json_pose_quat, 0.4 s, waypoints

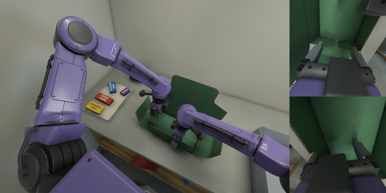R 441 59 16, -2 0 -100, 100 6 -2, 92. L 468 203 86, 1 0 -100, -100 -6 -1, 92. Base. Head 34 49. Camera 108 42 663, 55 37 -75, 56 -83 0
{"right": {"position": [0.441, 0.059, 0.016], "rotation": [0.007, -0.685, -0.728, 0.008], "gripper": 0.092}, "left": {"position": [0.468, 0.203, 0.086], "rotation": [0.004, -0.727, 0.686, -0.002], "gripper": 0.092}, "base": [0.000, 0.000, 0.000], "head": [0.597, 0.849]}

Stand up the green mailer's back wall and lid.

{"right": {"position": [0.437, 0.058, 0.028], "rotation": [0.021, -0.683, -0.729, 0.025]}, "left": {"position": [0.468, 0.199, 0.076], "rotation": [-0.001, -0.727, 0.686, -0.001], "gripper": 0.084}, "head": [0.595, 0.849]}
